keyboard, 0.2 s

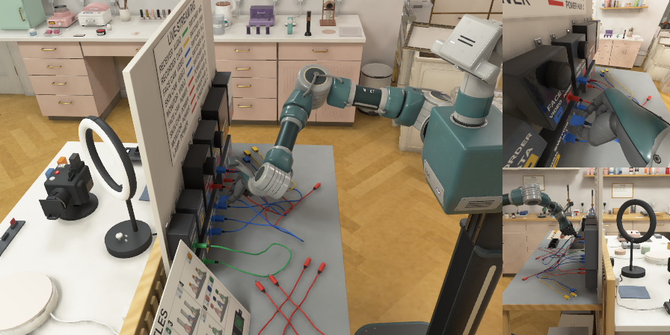R -85 794 968, -59 80 8, 12 -1 99, 7, tips 16 31 124, 16 61 126, 6 45 63, -11 43 56, -22 42 51. Base. Camera 972, -2 58 81, 100 3 0

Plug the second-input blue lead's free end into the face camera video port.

> a10 w2 i1 e2 l1 x7
